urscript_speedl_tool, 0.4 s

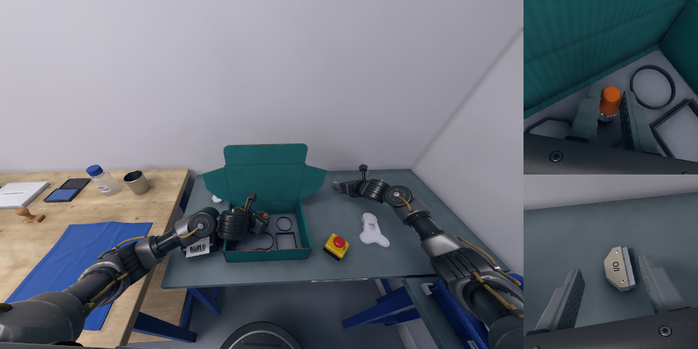R 386 619 585, -18 62 77, 97 0 23, 56. L 11 604 393, 48 67 57, 77 0 -64, 21. Base. Camera 1525, 0 69 72, 100 0 0

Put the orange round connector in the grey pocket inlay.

speedl(in_tool([0.000, 0.000, 0.000, 0.00, 0.00, 0.00]), a=5) # right
rq_move(125) # right
speedl(in_tool([-0.014, 0.006, 0.005, -0.01, 0.22, 0.00]), a=5) # left
rq_move(229) # left
set_base([0.000, 0.000, 0.000])
